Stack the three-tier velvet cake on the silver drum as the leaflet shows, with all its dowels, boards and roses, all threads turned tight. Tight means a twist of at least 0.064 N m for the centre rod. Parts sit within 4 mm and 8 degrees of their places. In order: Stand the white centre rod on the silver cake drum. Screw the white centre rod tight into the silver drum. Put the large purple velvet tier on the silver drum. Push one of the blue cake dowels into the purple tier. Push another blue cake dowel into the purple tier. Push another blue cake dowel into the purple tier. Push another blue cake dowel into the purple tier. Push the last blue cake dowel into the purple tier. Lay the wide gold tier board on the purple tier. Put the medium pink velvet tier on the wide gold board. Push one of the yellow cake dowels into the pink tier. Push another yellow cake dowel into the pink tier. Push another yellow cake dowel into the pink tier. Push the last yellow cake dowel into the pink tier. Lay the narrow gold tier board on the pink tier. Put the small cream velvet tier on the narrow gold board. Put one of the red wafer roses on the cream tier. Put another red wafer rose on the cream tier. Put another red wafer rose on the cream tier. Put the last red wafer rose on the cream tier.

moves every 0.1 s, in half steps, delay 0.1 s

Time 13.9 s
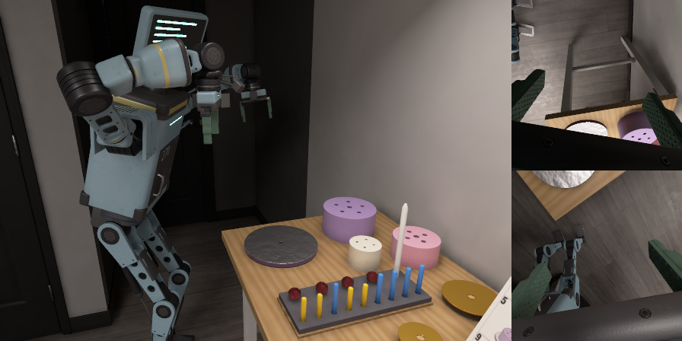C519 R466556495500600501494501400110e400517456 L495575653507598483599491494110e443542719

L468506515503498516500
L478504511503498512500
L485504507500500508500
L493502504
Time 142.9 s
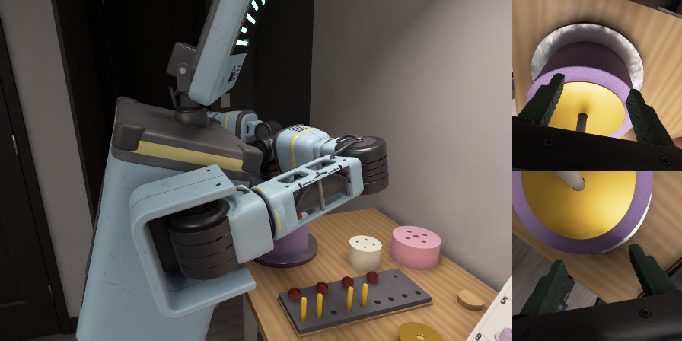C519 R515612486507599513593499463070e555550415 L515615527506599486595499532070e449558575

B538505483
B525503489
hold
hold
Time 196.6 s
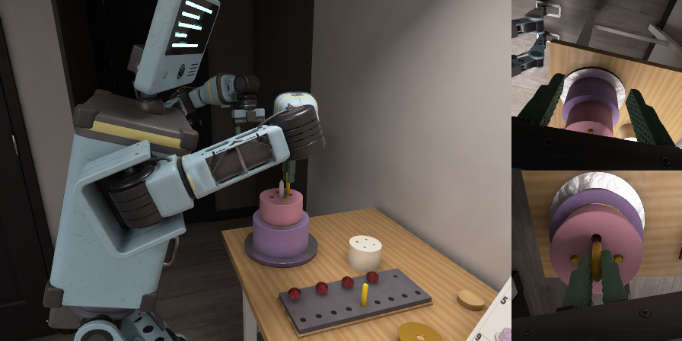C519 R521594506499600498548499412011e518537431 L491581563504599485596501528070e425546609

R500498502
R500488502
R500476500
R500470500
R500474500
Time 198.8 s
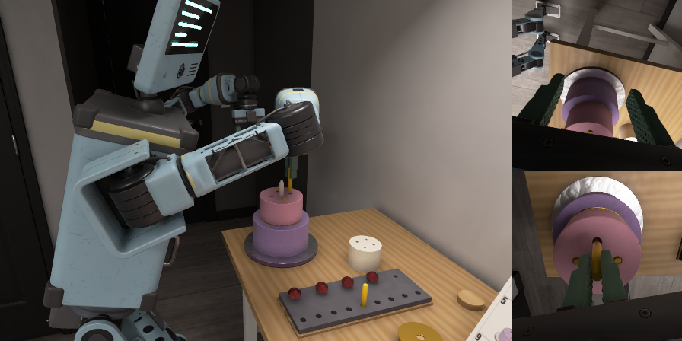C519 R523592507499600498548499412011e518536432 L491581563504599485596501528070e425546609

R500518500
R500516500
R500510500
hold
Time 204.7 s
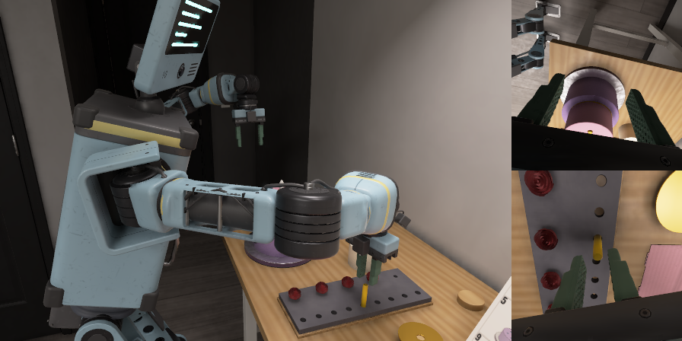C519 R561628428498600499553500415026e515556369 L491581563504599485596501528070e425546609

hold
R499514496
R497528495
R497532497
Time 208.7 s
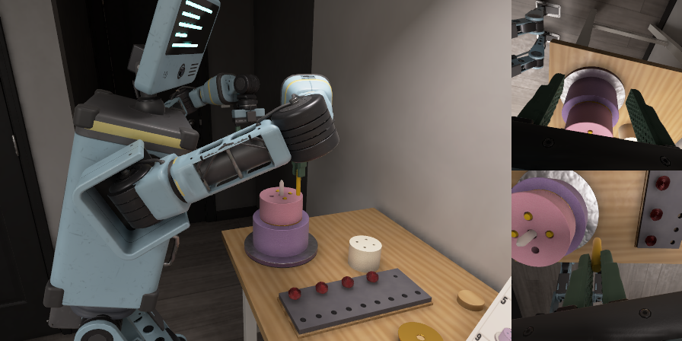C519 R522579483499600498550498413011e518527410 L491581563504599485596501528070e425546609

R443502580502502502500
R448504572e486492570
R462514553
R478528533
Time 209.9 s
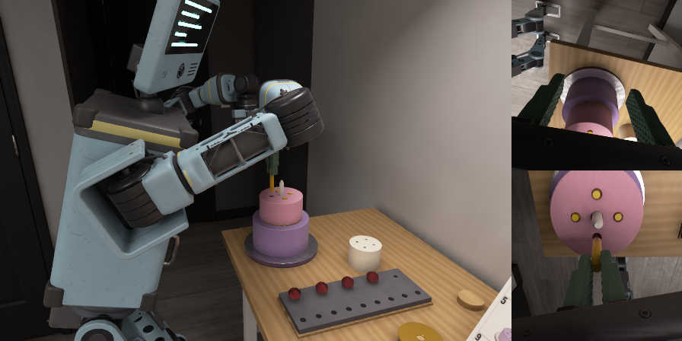C519 R509587503499600498549499413011e516529427 L491581563504599485596501528070e425546609

R500522500
R500520500
R500518500
R500516500
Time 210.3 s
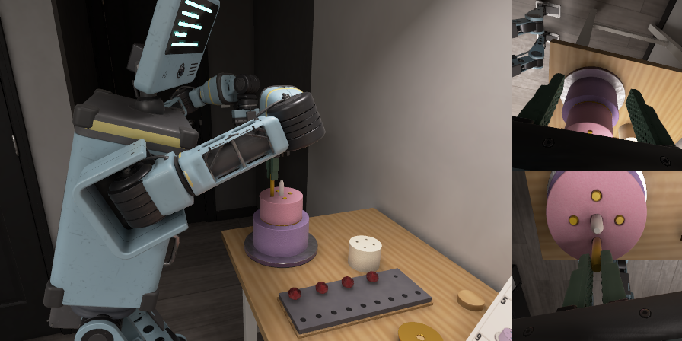C519 R509591503499600498549499413011e517531427 L491581563504599485596501528070e425546609

R500510500
hold
hold
R500512500
R500526500e502506502
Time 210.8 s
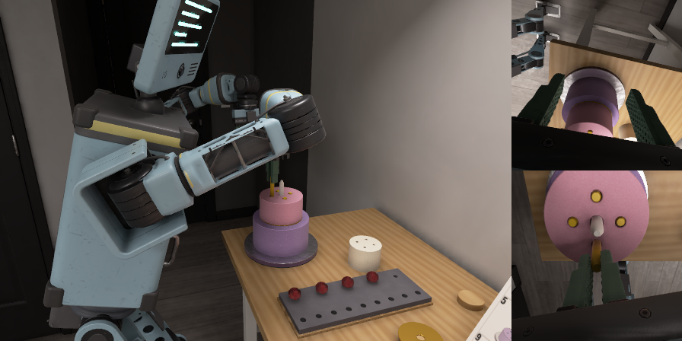C519 R509593503499600498549499413011e518533427 L491581563504599485596501528070e425546609

R500542500e504512501
R500546500 L500500500
R500540500
R500532500500500500511
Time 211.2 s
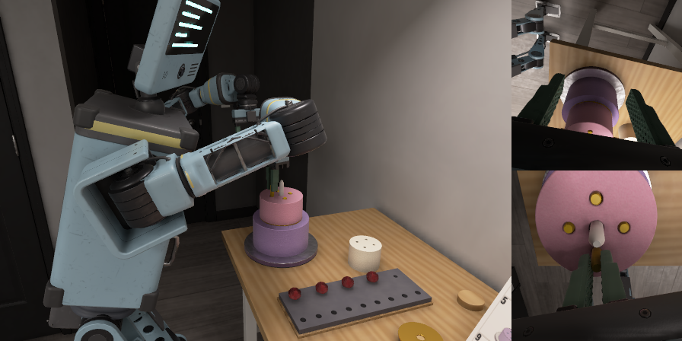C519 R509602502499600498549499413011e519536428 L491580563504599485596501528070e425546609

hold
R500504500
hold
hold
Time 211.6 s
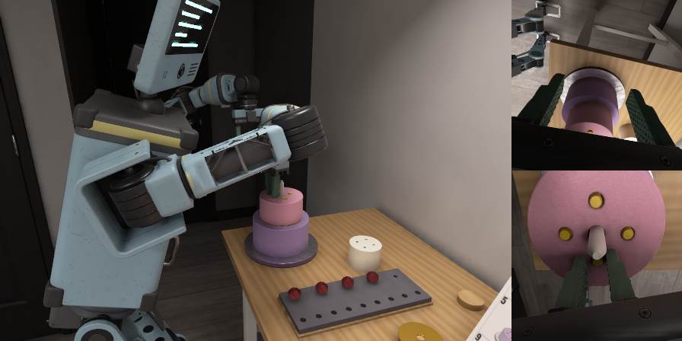C519 R509605502499600498549499413022e519537428 L491581563504599485596501528070e425546609

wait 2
R502484498
R502468489500502500540
R506468460500504500540
R509478427500504500540e507482427
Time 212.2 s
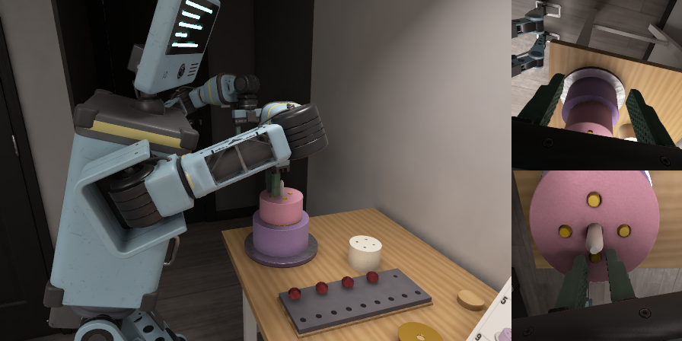C519 R509601501499600498548499412030e519535424 L491581563504599485596501528070e425546609

R514490405500506500540e506484405
R519500398500506500540e505498399
R530510400500506500540e501508400
R541518405498508500530e498516404
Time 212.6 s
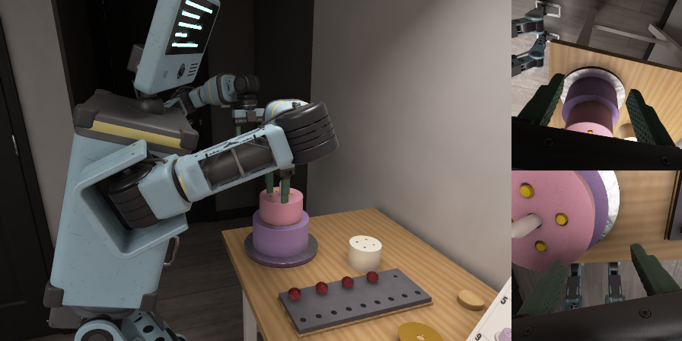C519 R513599480500600499544499410087e520534402 L491581563504599485596501528070e425546609

R553524415498508500500e495520417
R563532421498506500500e493528422
R568534426500506500500e492532434
R573538429500506500500e489528441
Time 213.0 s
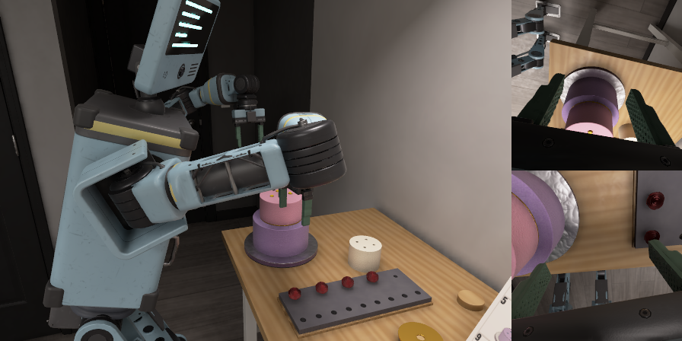C519 R527606459499600499538499408110e519540384 L491581563504599485596501528070e425546609

R573538431500506500500
R571536432500508500500
R571538432498508498500
R571536432500506498500
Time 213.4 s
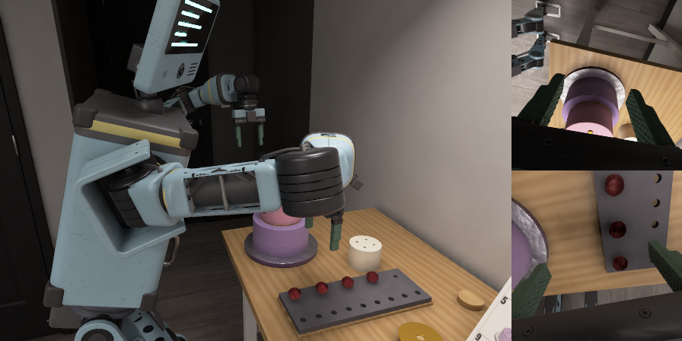C519 R540613446498600499534500406110e516546374 L491581563504599485596501528070e425546609

R571536432500506500500
R571538432500508500500e494518481
R571538432500508498500
R572534434500506498500
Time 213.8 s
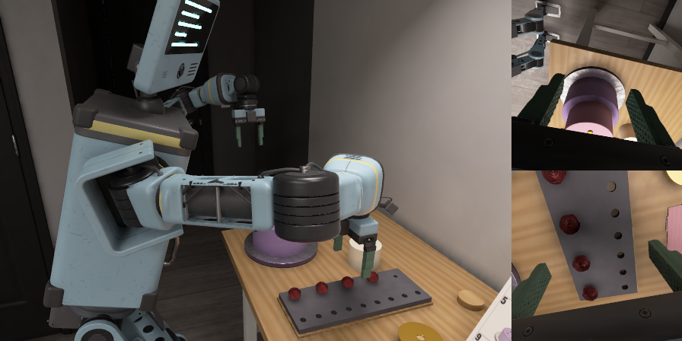C519 R556622430498600499529500404110e515551369 L491581563504599485596501528070e425546609

R573536431500506500500
R571538432500506500500
R571538432500508498500e508520510
R570538434500508498500
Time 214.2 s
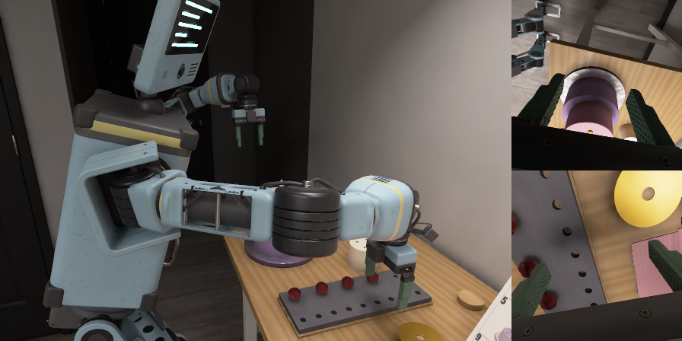C519 R572630415497600500524501403110e515557369 L491581563504599485596501528070e425546609

R563540442500506498500
R553544450
R531540473500502500500
R510534492
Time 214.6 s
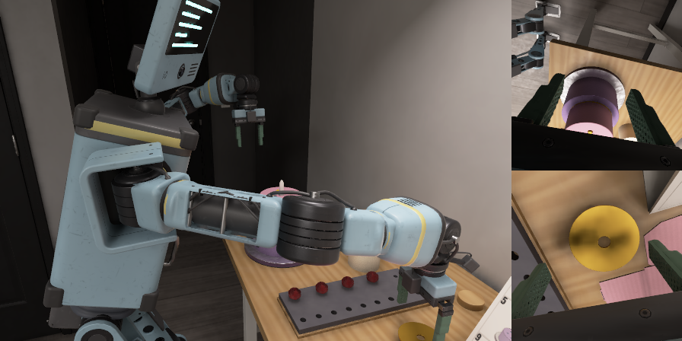C519 R584639403498600500520501402110e518564374 L491581563504599485596501528070e425546609

R502520500
hold
hold
hold
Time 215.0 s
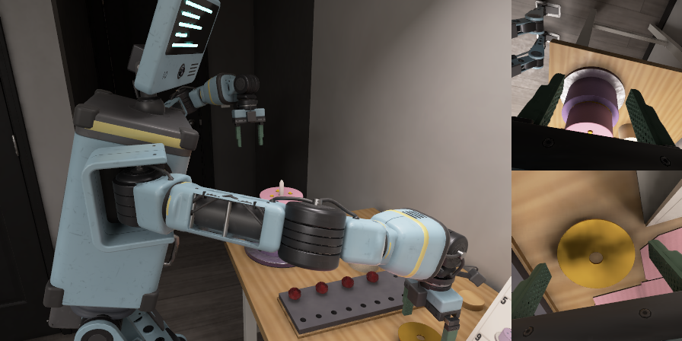C519 R585643403498600500520501402110e518565375 L491581563504599485596501528070e425546609

hold
R498510502
R497520505
R497524505
R498520502
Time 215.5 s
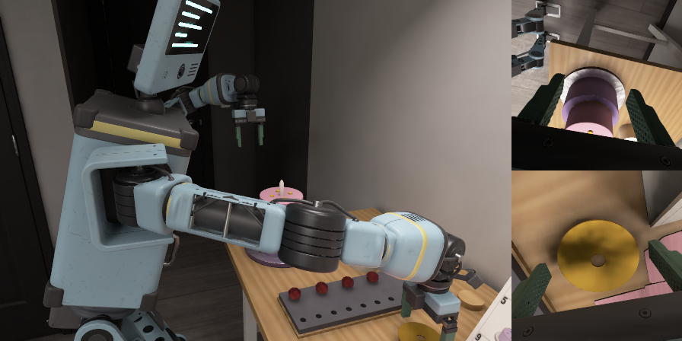C519 R585646403498600500520501402110e518567375 L491581563504599485596501528070e425546609

R500512500
hold
hold
R498500500500500500497
hold
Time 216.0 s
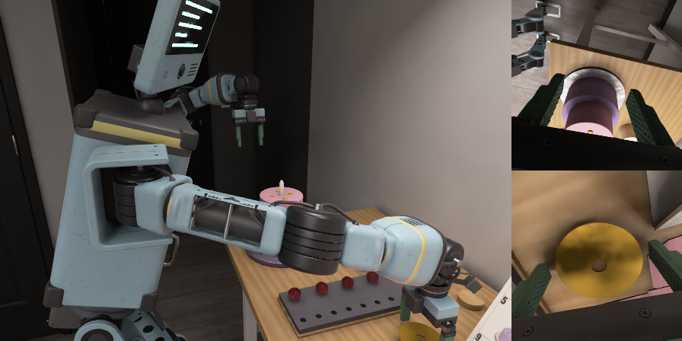C519 R584648403498600500520501402110e519568375 L491581563504599485596501528070e425546609

hold
hold
hold
R500500500500500500497
hold
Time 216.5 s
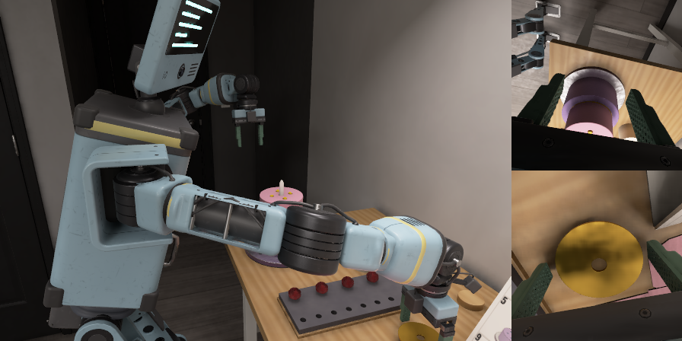C519 R584648403498600500520501402104e518568375 L491581563504599485596501528070e425546609

R500500500500500500497
hold
R500500500500500500497
hold
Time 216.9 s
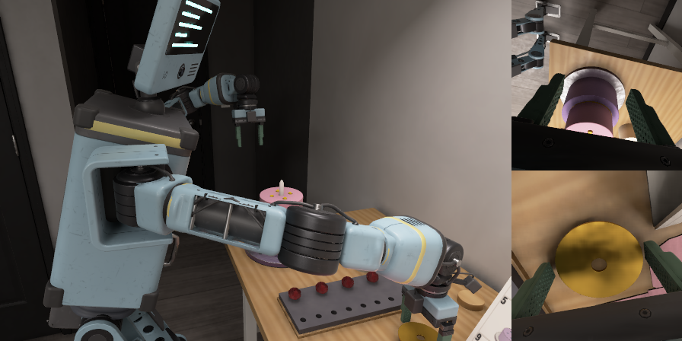C519 R584648403498600500520501402098e518568375 L491581563504599485596501528070e425546609

R500500500500500500497
hold
R500500500500500500497
hold
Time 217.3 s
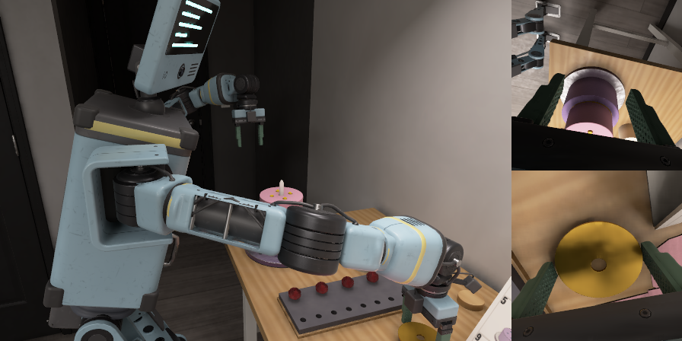C519 R584648403498600500520501402092e518568375 L491581563504599485596501528070e425546609

R500500500500500500497
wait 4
R500484502
R496466509e499474496
R485452534500496500500
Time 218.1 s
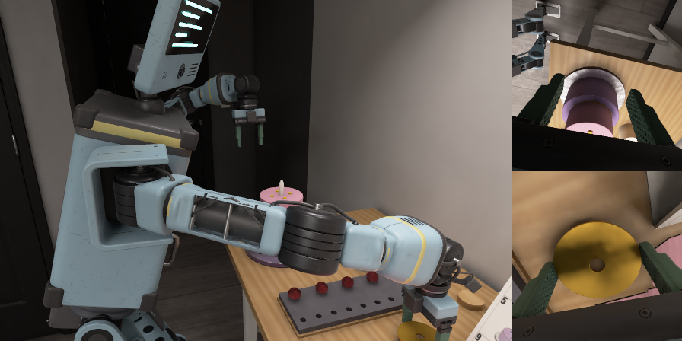C519 R584646404498600500520501402091e518565375 L491581563504599485596501528070e425546609

R472448559498492500500
R464450573498490500500
R462450582500490500500
R461450584500488500500e506468517
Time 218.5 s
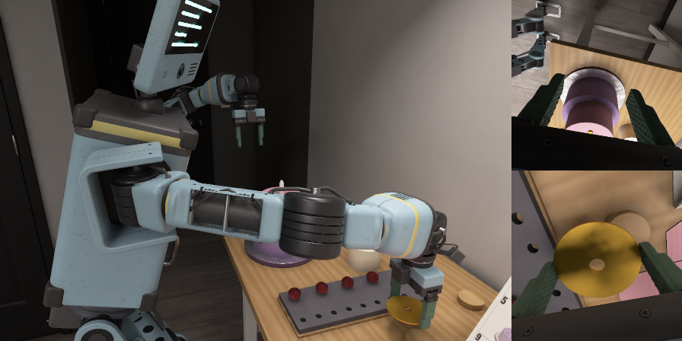C519 R578634417498600499526500403091e518559375 L491581563504599485596501528070e425546609

R459450584500488500500e507466523
R459452584500490502500e508470529
R461452586500488502500
R461450584500488500500
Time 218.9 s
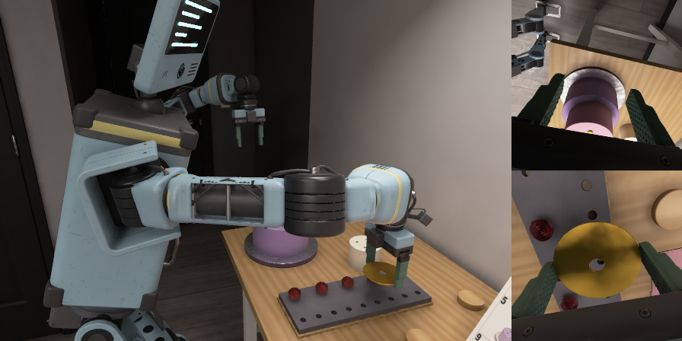C519 R569623436498600499534499406091e520552382 L491581563504599485596501528070e425546609

R461450584502490500500
R458452583500490502500e508472545
R459450584500488502500e507468554
R461450586500488500500e506474556
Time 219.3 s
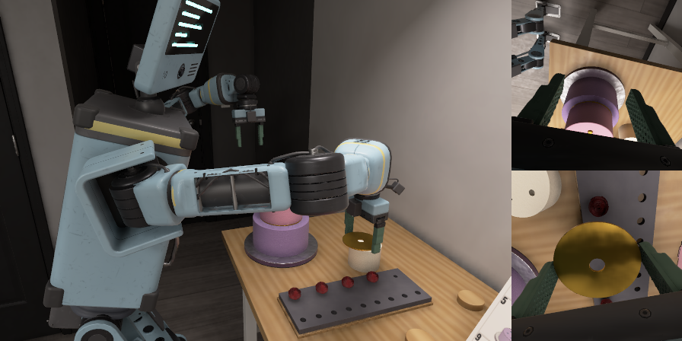C519 R560612454498600498542499409091e522546392 L491581563504599485596501528070e425546609

R461452584500488500500e502472557
R461452584500490500500
R461450584502490500500
R458452583500488502500
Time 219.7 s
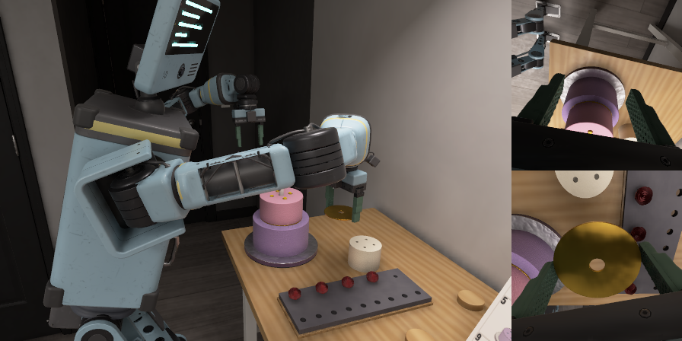C519 R552601473499600498550499413091e522540405 L491581563504599485596501528070e425546609

R456454583500488500500
R446460581500488500500e487474564
R434468573500488500500e485476556
R422478564500488500500e485478544
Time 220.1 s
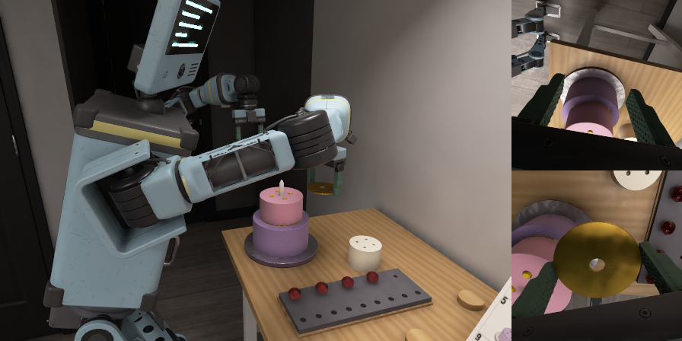C519 R541592491499600498558499418091e520535420 L491581563504599485596501528070e425546609

R413490553500488500500
R414496545500490500500
R420498539502492500500
R444508526502494502500
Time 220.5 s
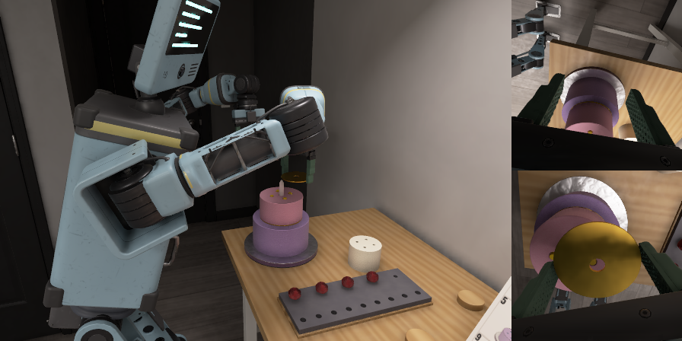C519 R523589502500600498564499423091e517532428 L491581563504599485596501528070e425546609

R470514515500496502500
R489512504
hold
hold
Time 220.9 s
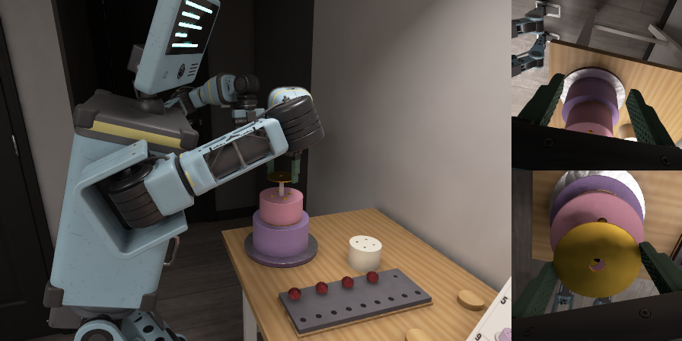C519 R516592505499600498566499425091e517533430 L491581563504599485596501528070e425546609

hold
R500510502
R502522502
R500526500e502506500
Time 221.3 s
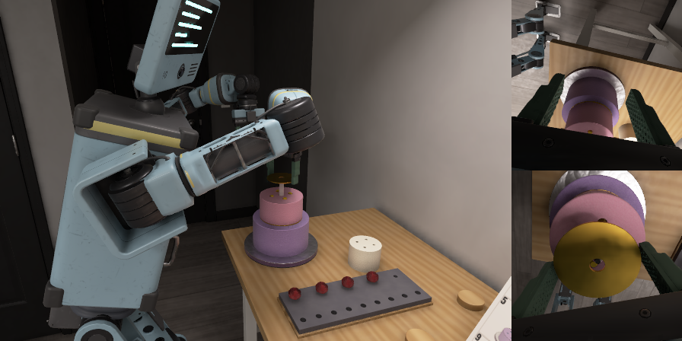C519 R517594505499600498566499425091e518534430 L491581563504599485596501528070e425546609

R500526500
R500532500
R500538500
R500530500
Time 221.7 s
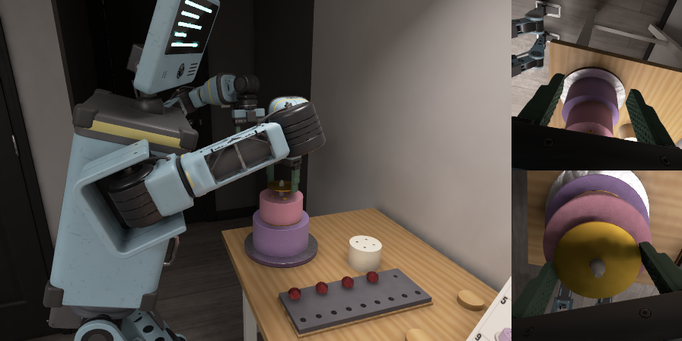C519 R516601505499600498566499425091e518537430 L491581563504599485596501528070e425546609

R500522500
R500512500
hold
hold
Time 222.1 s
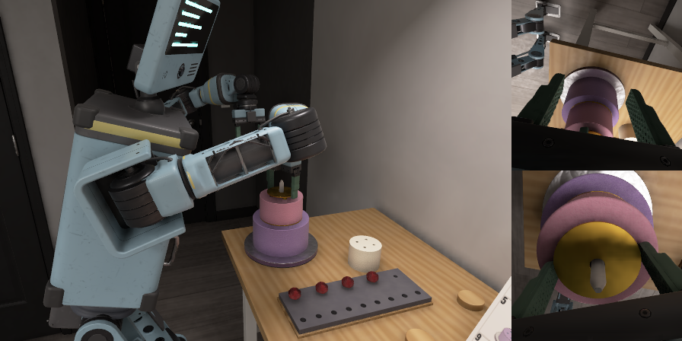C519 R516604505499600498566499425091e519538430 L491581563504599485596501528070e425546609

R500500500500500500517
hold
hold
hold
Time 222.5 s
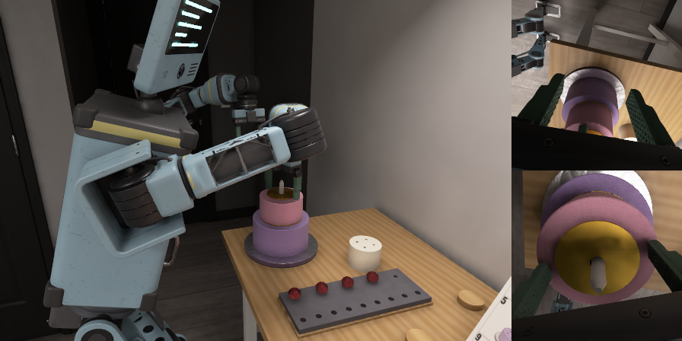C519 R516604505499600498566499425108e519538430 L491581563504599485596501528070e425546609

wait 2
R500482500
R502462500
R510438498500498500500e491468494
R519426492500496500500e490464490
R549444479500494500500e498480480
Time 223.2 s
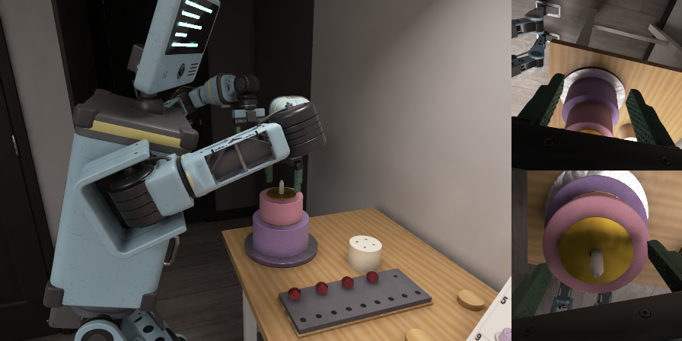C519 R518594505499600498567499426108e517533429 L491581563504599485596501528070e425546609

R581474466500490500500
R596498459500488500500
R598508459500486500500
R594522462500486500500
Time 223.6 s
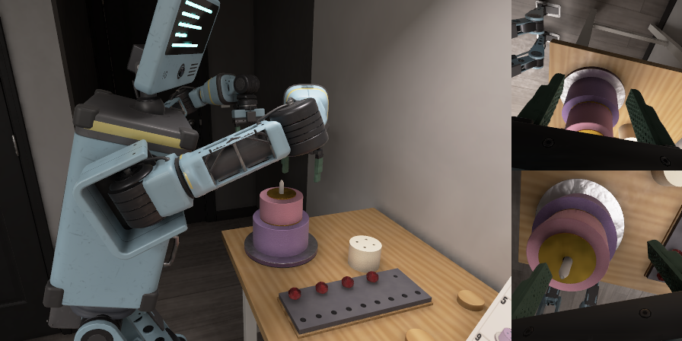C519 R535589498498600499573500431108e520536423 L491581563504599485596501528070e425546609

R589536465500486498500
R581554466500486498500e511532494
R575566470500488500500
R570572473500488500500
